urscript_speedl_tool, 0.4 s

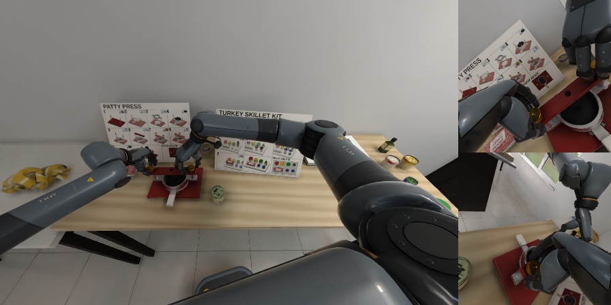R -160 518 382, 0 100 1, -88 0 -47, 33, tips 17 22 124, 26 71 125, 6 71 124, -13 40 66. L -329 517 379, 2 100 0, -4 0 -100, 33, tips 17 -22 124, 26 -71 124, 6 -71 125, -13 -40 67. Base. Camera 644, 0 74 67, 100 0 0

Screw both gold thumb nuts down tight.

speedl(in_tool([-0.002, -0.002, -0.002, 0.01, -0.01, -1.27]), a=5) # right
rq_move(168) # right
set_thumb([0.000, 0.000, 0.000]) # right
set_index([0.000, 0.000, 0.000]) # right
set_middle([0.000, 0.000, 0.000]) # right
set_ring([0.000, 0.000, 0.000]) # right
speedl(in_tool([-0.001, -0.003, 0.002, 0.01, 0.00, -1.28]), a=5) # left
rq_move(168) # left
set_thumb([0.000, 0.000, 0.000]) # left
set_index([0.000, 0.000, 0.000]) # left
set_middle([0.000, 0.000, 0.000]) # left
set_ring([0.000, 0.000, 0.000]) # left
set_base([0.000, 0.000, 0.000])
